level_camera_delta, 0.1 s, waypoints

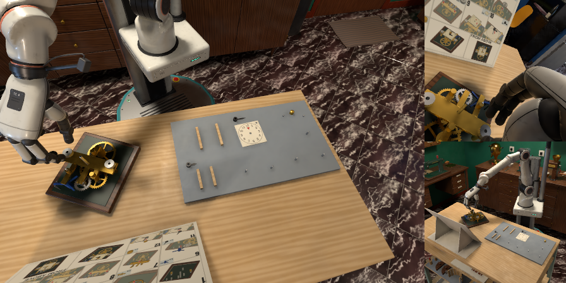R -370 554 284, 0 100 -1, -31 0 -95, 30, tips 21 41 176, 34 92 178, 9 92 178, -14 57 94, -31 56 85. Base. Camera 661, 4 87 49, 100 -5 0

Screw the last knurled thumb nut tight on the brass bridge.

R500504500500500500501t500499500i500500500m500501500r500500499l500500500 B500500500
